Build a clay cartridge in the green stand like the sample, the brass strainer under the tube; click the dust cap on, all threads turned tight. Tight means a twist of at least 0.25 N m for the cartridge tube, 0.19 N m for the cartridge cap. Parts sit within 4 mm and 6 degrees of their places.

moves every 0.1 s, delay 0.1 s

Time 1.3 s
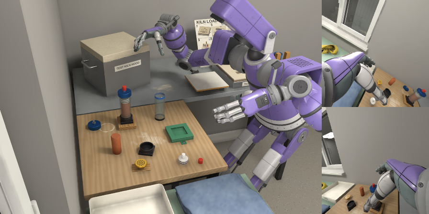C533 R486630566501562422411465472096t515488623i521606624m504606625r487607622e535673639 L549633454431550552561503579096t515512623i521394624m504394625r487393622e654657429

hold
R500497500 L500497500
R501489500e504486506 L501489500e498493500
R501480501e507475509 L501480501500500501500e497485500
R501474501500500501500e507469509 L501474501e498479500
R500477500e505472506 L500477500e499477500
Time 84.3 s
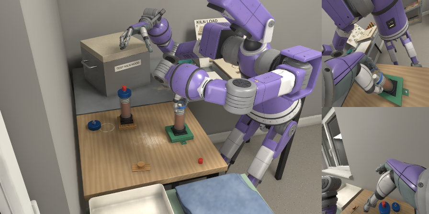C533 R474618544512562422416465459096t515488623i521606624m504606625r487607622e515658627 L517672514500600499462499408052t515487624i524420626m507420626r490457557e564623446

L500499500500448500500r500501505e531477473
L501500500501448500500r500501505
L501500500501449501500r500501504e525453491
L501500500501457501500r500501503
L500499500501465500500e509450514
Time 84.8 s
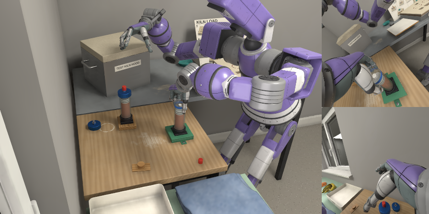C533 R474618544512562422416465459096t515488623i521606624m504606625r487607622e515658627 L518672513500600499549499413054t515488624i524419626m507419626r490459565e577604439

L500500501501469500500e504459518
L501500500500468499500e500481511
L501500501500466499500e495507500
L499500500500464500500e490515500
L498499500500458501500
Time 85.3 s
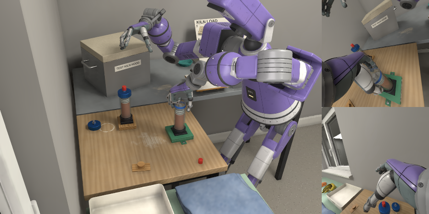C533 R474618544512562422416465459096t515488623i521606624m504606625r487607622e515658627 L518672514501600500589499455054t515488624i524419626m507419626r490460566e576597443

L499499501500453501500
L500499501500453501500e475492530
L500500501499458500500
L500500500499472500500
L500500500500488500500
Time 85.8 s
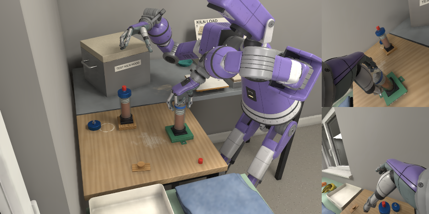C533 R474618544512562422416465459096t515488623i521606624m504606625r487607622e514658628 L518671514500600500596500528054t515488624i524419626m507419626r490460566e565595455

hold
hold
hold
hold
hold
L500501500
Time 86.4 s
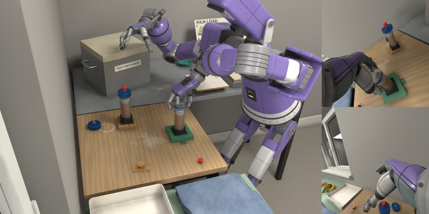C533 R474618544512562422416465459096t515488623i521606624m504606625r487607622e515658628 L518671514500600500594500533054t515488624i524419626m507419626r490460566e565595455

hold
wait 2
L500500500500501500500t500495500i500505500m500505500
hold
L500500500500502500500t500495500i500505500m500505500
Lt500496500i500506500m500502500
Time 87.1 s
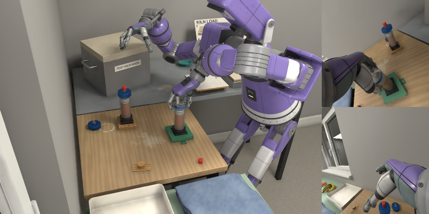C533 R474618544512562422416465459096t515488623i521606624m504606625r487607622e514658627 L518672514500600500595500533046t515484625i524423626m506423626r490460566e565595455

L500500500t499500500i499500500m500500499
L499500500500502500500t500489498i499505499m500506498r500500499
L499500500500504500500t501477495i499511498m499512497r500500497
L499500500500508500500t503469491i499516496m499516495
L499500500500519500500m500515496r500500497e511501486
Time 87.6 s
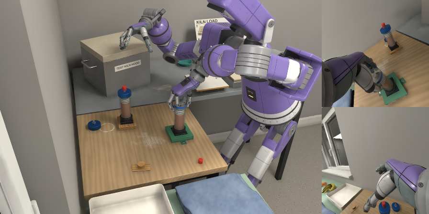C533 R474618544512562422416465459096t515488623i521606624m504606625r487607622e515658627 L517672514500600500596500528041t515481624i524425625m506425625r490460564e566596453

L499500500500530500500t502469491i498516497m500516496r500500497
L500500500500537500500i498516497r500500497
L500500500500540500500r500500497e521505476
L500500500500542500500
L500501500500541500500m500515495r500499497
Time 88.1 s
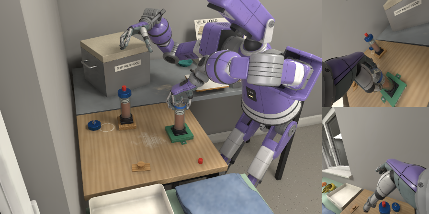C533 R474618544512562422416465459096t515488623i521606624m504606625r487607622e515658627 L517672514500600500595500470041t515481624i524426625m506426625r490460559e575598443

L500500500501539500500
L500500501501537500500
L500500501500536500500r500499499e497538487
L500500501500536500500
L501500500501528500500
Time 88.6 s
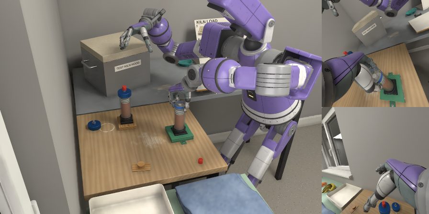C533 R474618544512562422416465459096t515488623i521606624m504606625r487607622e515658627 L517672514500600500557500418040t515481624i524426625m506426625r490458557e576611437

L501500501500515500500t502468490r499499499
hold
hold
hold
L500500500500501500500
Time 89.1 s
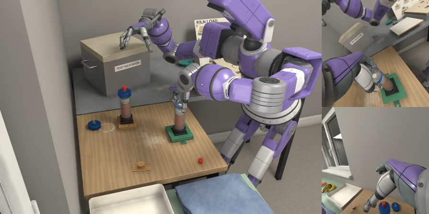C533 R474618544512562422416465459096t515488623i521606624m504606625r487607622e515658627 L517672514500600500539500408040t515481624i524426625m506426625r489457556e574614437

L500500500500506500500t502466489i498518496m500517495
L500500500500512500500t502465488m500517494
L500500500500515500500
L500500500500516500500
L500500501500516500500e493506505
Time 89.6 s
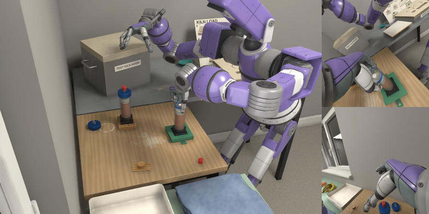C533 R474618544512562422416465459096t515488623i521606624m504606625r487607622e515658627 L517672514500600500521500402040t515481624i524426625m505426625r489457556e572619438

L500500501500516500500
L500500500500515500500
L500500500500515500500
L501500501500516500500
L501500501500516500500
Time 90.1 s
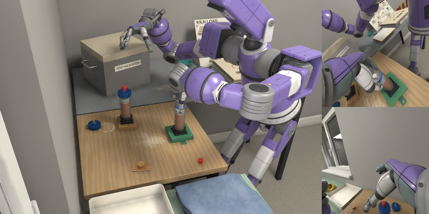C533 R474618544512562422416465459096t515488623i521606624m504606625r487607622e515658627 L517672514500600500494500400040t517481624i524425626m505426625r489457556e568623442

L501500501500516500500
L500500501500515500500t498465488i498519495
L500500501500512500500
L501500501500508499500
L501500500500506500500t495465488m501515495e496498504
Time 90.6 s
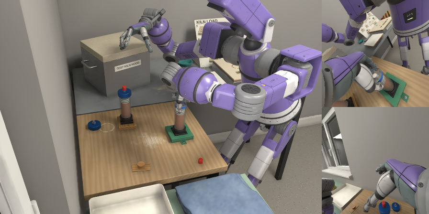C533 R474618544512562422416465459096t515488623i521606624m504606625r487607622e515658627 L517672514500600500472500404040t519481624i523425625m505427625r489457556e564625446

L500500500500498500500
hold
Lt494465488
hold
hold
L500500500500505500500
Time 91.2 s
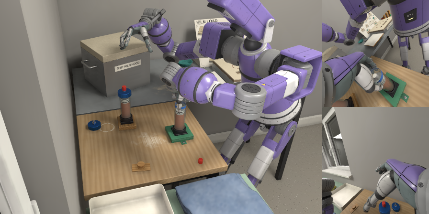C533 R474618544512562422416465459096t515488623i521606624m504606625r487607622e515658627 L517672514500600500475500403040t517481624i523425625m506427625r489457556e564624445

L500500500500509500500
L500500501500511500500t494465488
L501500501500510500500
L501499500500507500500
hold
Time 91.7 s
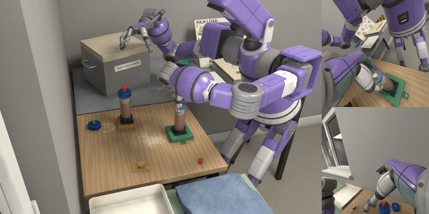C533 R474618544512562422416465459096t515488623i521606624m504606625r487607622e515658627 L517672514500600500463500407040t518481624i523425625m505427625r489457556e562625448

Lt492465488
hold
Lt496474493i500514497m501511497
L500499500500501500500t497491498i500505499m500504499
L500499500500498500500t500501500i500499500m500499500
L501498500500489500500t500501500m500499500
L501497500500477500500t500501500i500498500m500498500
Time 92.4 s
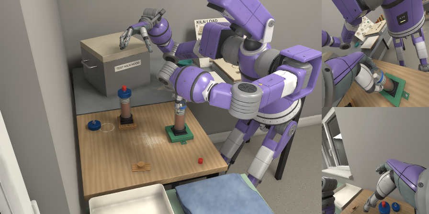C533 R474618544512562422416465459096t515488623i521606624m504606625r487607622e515658627 L517671514500600500468500405045t518484624i523424625m505425625r489457556e563625447

L500497500500462500500t500501500i500498500m500498500e525488476
L500498500500452500500t500505500i500494500m500495500r500501502
L500498500500451500500t499510500i500490500m501490500r500501505e526471481
L500498500500453501500t498514500i500486500m501485500r501503506e522456491
L500498500500457501500t498515500i500484500m501483500r501502506
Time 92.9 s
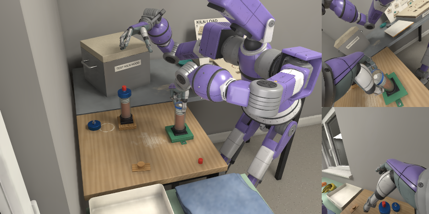C533 R474618544512562422416465459096t515488623i521606624m504606625r487607622e515658627 L517671514500600499544499410066t516494625i523412626m506414625r490459560e575612437

L500497500501461500500t499515500i500487500m500483500r500501505
L501495500501468500500e506465510
L500484499501482500500i500496500r500500502e507474507
L500476494502490500500e513483499
L501474484504490500500e521490491
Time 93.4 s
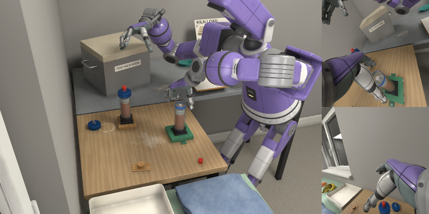C533 R474618544512562422416465459096t515488623i521606624m504606625r487607622e515658627 L517665513500600501579501439096t515509624i523397625m506397626r490460565e580596440

L503477476505486500500
L503485472506484500500
L503492470507483501500
L503499470507483500500
L503502470507483500500
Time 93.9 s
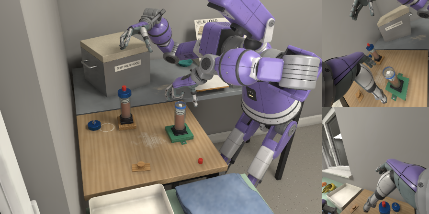C533 R474618544512562422416465459096t515488623i521606624m504606625r487607622e515658627 L519658499497599511593507463096t515509624i523397625m506397626r490460566e594595432

L503503471507483500500e524507488
L503504471506483501500e524507489
L504505471506483501500e524508490
L504506470507483500500
L504506470507483500500
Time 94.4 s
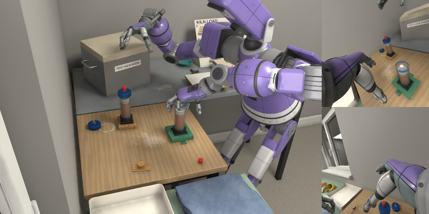C533 R474618544512562422416465459096t515488623i521606624m504606625r487607622e515658627 L520660485491597522599510494096t515509624i523397625m506397626r490460566e607600426

L504507470506482500500
L504508470506482500500
L503507470506483501500
L503508471506483501500
L504508471507483500500
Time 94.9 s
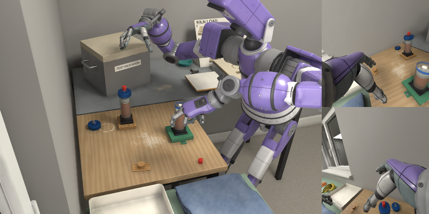C533 R474618544512562422416465459096t515488623i521606624m504606625r487607622e515658627 L522663469482594529596510526096t515509624i523397625m506397625r490460566e618608422

L504508472507483500500e517510497
L504508471506483501500e516510498
L504509471506483501500e516510498
L504509471507483500500
L504509471507483500500
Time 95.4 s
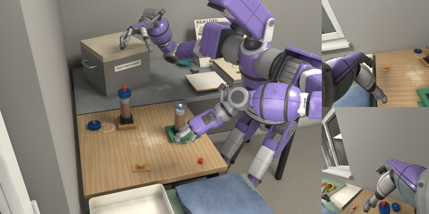C533 R474618544512562422416465459096t515488623i521606624m504606625r487607622e515658627 L523667455472590534584506555096t515509624i523397625m506397625r490460566e626614421

L503509473506483500500
L503507477505486500500
L502506482504489500500
L501503491
L500501497500498500500
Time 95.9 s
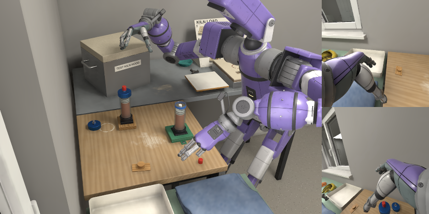C533 R474618544512562422416465459096t515488623i521606624m504606625r487607622e515658627 L524671444464587535570500572096t515509624i523397625m506397625r490460566e630617421

L500500500
hold
hold
R502499498499499499500
R504497495497498497500
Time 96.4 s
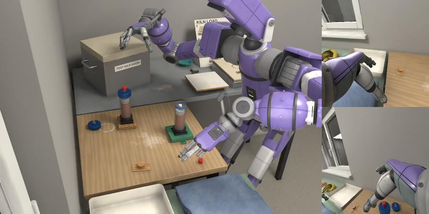C533 R474618543512562422416465459096t515488623i521606624m504606625r487607622e515658627 L524671444464587534569501572096t515509624i523397625m506397625r490460566e630617421

R507494492495497495500
R511491488493495492500e498496501
R515489485491493489500e498495502
R518486484489491485500e497495501
R521482482486490481500e496495499
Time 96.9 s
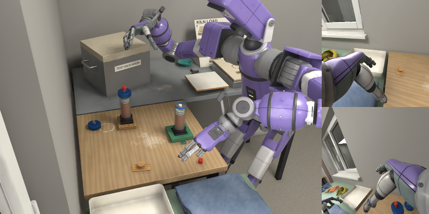C533 R481613537530547417415473455096t515488623i521606624m504606625r487607622e513656627 L524671444464587534569501572096t515509624i523397625m506397625r490460566e630617421

R523478482485489477500e496494499
R524475483484488473500e496493499
R523472485484487468500e496492499
R521469487484486463500e495492499
R516466489484486459500e495491499
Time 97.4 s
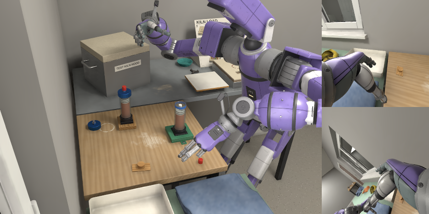C533 R494597528560499420420503440096t515488623i521606624m504606625r487607622e511652627 L524671444464587534569501572096t515509624i523397625m506397625r490460566e630617421

R509467491485486455500e496490500
R500467494486485450500e496489501 L500499500
R490469495487485445500e496488501
R480473496488486442500e496489500
R470480496489488440500e497489500
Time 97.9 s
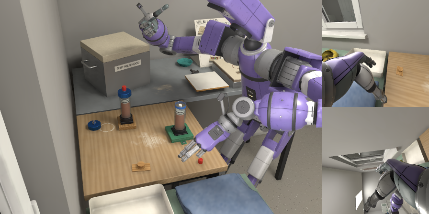C533 R492578526543429444462542417096t515488623i521606624m504606625r487607622e509646627 L524670444464587534569501572096t515509624i523397625m506397625r490460566e630617421

R460490496489490440500e498490501
R453499495489493441500e497490500
R449509495490499445500e496492498
R448519495492505450500e495495496
R453529494497511459500e494497494
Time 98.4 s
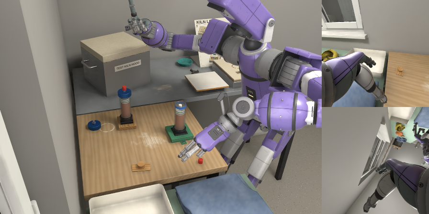C533 R465578525462415463512535407096t515488623i521606624m504606625r487607622e507642626 L524671444464587534569501572096t515509624i523397625m506397625r490460566e630617421

R458540490505514465500e492500490
R468545488512515471500e490502487
R479550485519512474500e488503483
R488554484521507472500e487504480
R495556487519503465500e487503479
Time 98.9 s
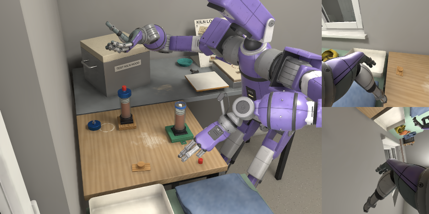C533 R448603518418457463514549414096t515488623i521606624m504606625r487607622e502643619 L524671444464587534569501572096t515509624i523397625m506397625r490460566e630617421

R500557493512503454500e488502479
R504555502503507444500e489499480
R506546510496513442500e492498486
R507535515493518446500e494497490
R507524517493520453500e496495494
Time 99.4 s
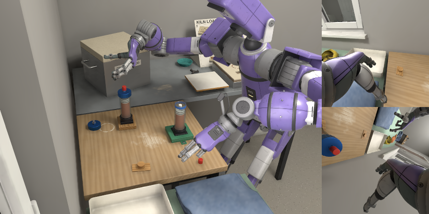C533 R449632520413542475538525411096t515488623i521606624m504606625r487607622e497643611 L524671444464587534569501572096t515509624i523397625m506397625r490460566e630617421

R507518517493521459500e498495499
R507514517494522463500e499494501
R507510517494523467500e500494502
R507506517495522470500e501493504
R507504517496521472500e501492505
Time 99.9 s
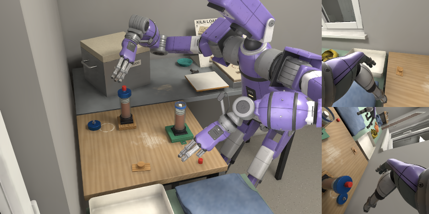C533 R455641530451587494507498400096t515488623i521606624m504606625r487607622e497640612 L524670444464587534569501572096t515509624i523397625m506397625r490460566e630617421

R506502515497520476500
R506501513497519478500
R505500512498517481500
R504500511498515484500e502494505
R503499509499513487500e502492506
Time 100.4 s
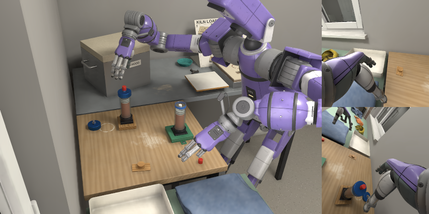C533 R459642537485599500474496404096t515488623i521606624m504606625r487607622e497638614 L524671444464587534569501572096t515509624i523397625m506397625r490460566e630617421

R503499508499512489500e501495503
R502499506499509491500e501498502
R501499504499506494500
R501500503500504496500
hold
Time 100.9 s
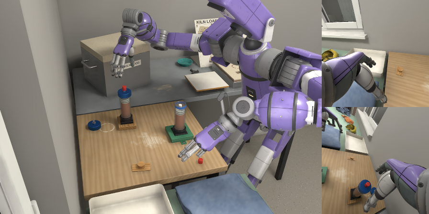C533 R461641540500600500459500409096t515488623i521606624m504606625r487607622e498636615 L524671444464587534569501572096t515509624i523397625m506397625r490460566e630617421

hold
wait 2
Rr500497501
Ri501500500m501500500r500476499
Ri502500500m502500500r501442481
Ri502500500r502441455
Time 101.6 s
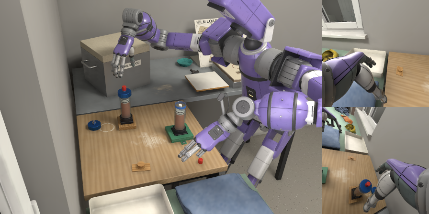C533 R461641540500600500459500409096t515488623i522605624m505606625r487575619e498636615 L524671444464587534569501572096t515509624i523397625m506397625r490460566e630617421

Rr503465450
hold
Rr500501488
Rr500500495
R497501499t500504501i500493501m500496500r500500497
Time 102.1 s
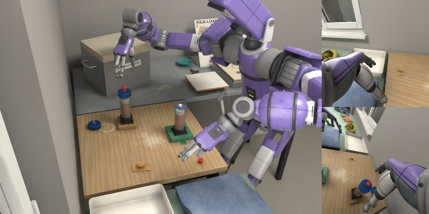C533 R461641540500600500459500409096t515488623i523606624m506606625r490540568e498636615 L524671444464587534569501572096t515509624i523397625m506397625r490460566e630617421

R489506497500499500500t500509501i500488501m500490500
R479511495500498500500t500508501i501493500m500488500
R469518492500497500500t500506500i501495500m500495500
R463523490500496501500t500505500i500497500m500495500
R461527489500496501500t500506501i500496501
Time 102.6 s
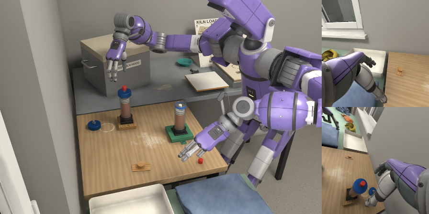C533 R449648537500600500463500407080t515499624i524593625m506595625r490540566e495639608 L524671444464587534569501572096t515509624i523397625m506397625r490460566e630617421

R462530489500497501500t500501500i500499500m500499500
R463533490500497501500t500505500i500498500m500498500
R466535490500497501500t500512500i500494500m500495500r500500497
R470540491500497501500t500499500i500501500m500499500r500500499
R475542491500497501500r500500501
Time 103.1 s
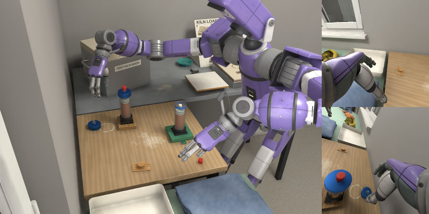C533 R431666531500600500469500405066t515508625i524589626m506590625r490540564e491644595 L524671444464587534569501572096t515509624i523397625m506397625r490460566e630617421

R480544493
R483544493500499501500
R486542494500499501500
R489538495
R493528497500499500500
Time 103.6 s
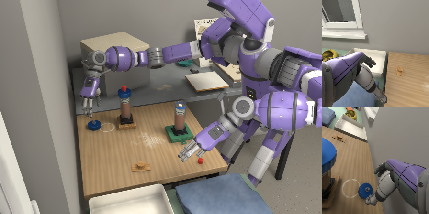C533 R422688528500600500472500404076t515501625i524592626m506592625r490540566e491650585 L524671444464587534569501572096t515509624i523397625m506397625r490460566e630617421

R496519499
hold
R500503500
R500500500
hold
R500502500t500503500i500497500m500498500
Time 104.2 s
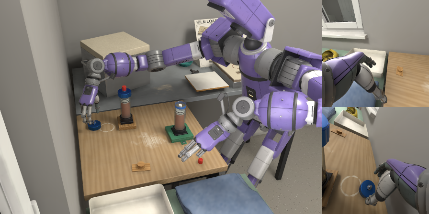C533 R421693528500600500472500404076t515501625i524592626m506592625r490540566e491651583 L524671444464587534569501572096t515509624i523397625m506397625r490460566e630617421

R500508500t500505500i500498500m500497500r500500499
R500515500t500499500i500500499m501499500r500500499
R500519500t500502500i500499500m500498500
R500519500t499500500m501500500r500500501
R500518500t500501500r500500501
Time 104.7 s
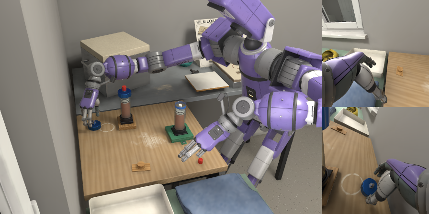C533 R421699528500600500472500404071t515504625i524590625m506589625r490540565e492653582 L524671444464587534569501572096t515509624i523397625m506397625r490460566e630617421

R500515500m500501500
hold
R500502500
hold
R500500500
Rt500503500i500497500m500496500
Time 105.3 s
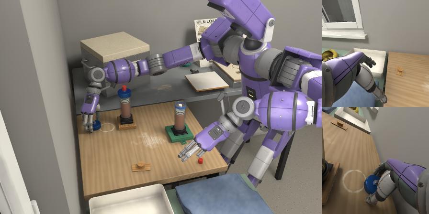C533 R421704528500600500472500404070t515504625i524589626m506590625r490540566e492655581 L524671444464587534569501572096t515509624i523397625m506397625r490460566e630617421

Rt500504500i500496500m500495500
Ri500496500m500495500
Rt500504500i500495500m500495500
Ri500495500m500495500
Rt500503500i500495500m500495500
Rt500504500i500495500m500495500
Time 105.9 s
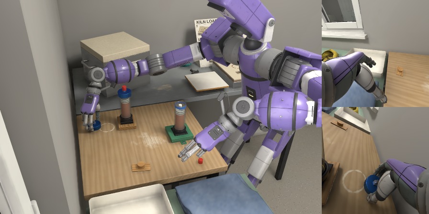C533 R421704528500600500472500404057t515510625i524581626m506581625r490540566e492654581 L524671444464587534569501572096t515509624i523397625m506397625r490460566e630617421

Ri500495500m500495500
Rt500502500i500499500m500499500
Rt501514498i499495499m500495498r500500498
Rt501525496i499490498m500490497r500500497
Rt502529495i499486498m500487497r500500497
R501496499m500486497r500500497
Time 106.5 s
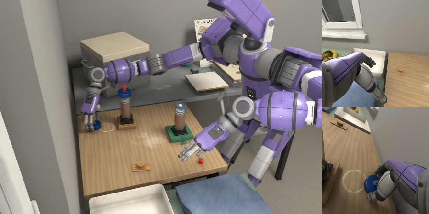C533 R421704528500600500472500404051t515513624i524579625m506579625r490540564e492654581 L524671444464587534569501572096t515509624i523397625m506397625r490460566e630617421

R502486498500499500500t502529494i498483497m499484496r500500497e498494507
R505475494500497501500t502530494i498484497r500500497
R512466486500494500500r500500497
R521463476500490500500
R527465469500487500500r500501497
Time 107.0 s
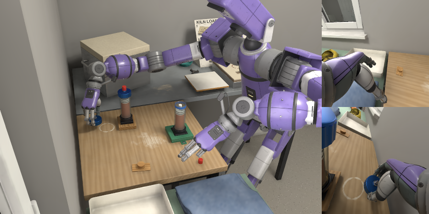C533 R426691522499600500480500402051t515512625i524578625m505577625r490540559e491651583 L524670444464587534569501572096t515509624i523397625m506397625r490460566e630617421

R530470468500486500500
R532471468500484499500
R534473471500483499500r500501499
R534477477500482500500
R535481484500482500500
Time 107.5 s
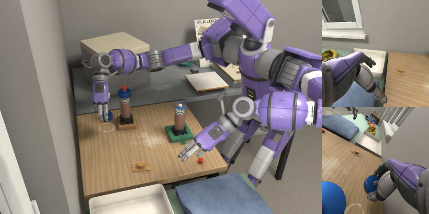C533 R443677507499600500509500400051t515512625i524578625m505577625r490542556e490649578 L524671444464587534569501572096t515509624i523397625m506397625r490460566e630617421

R536484489500481499500r500501499
R536487493500481499500
R535489496500481499500
R534491499500481499500
R534492501500481499500e500499503
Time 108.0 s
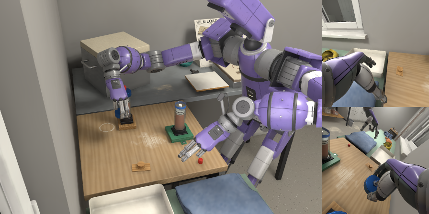C533 R461670503499600500542500409051t515512625i524578625m505577625r490543555e490649577 L524671444464587534569501572096t515509624i523397625m506397625r490460566e630617421

R534494503500482500500
R534494505500481500500
R533496505500482499500
R528497504500485499500
R520498504500489499500
